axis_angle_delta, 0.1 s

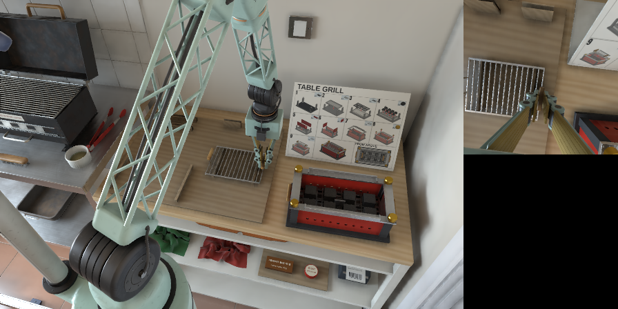R 679 -98 58, 0 0 -100, 15 -99 0, 10. Base. Camera -176 -402 1054, 61 32 -72, 41 -91 -5

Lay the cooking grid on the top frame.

position: 0.0 0.0 1.7; gripper: 0.0
base: 0.0 0.0 0.0
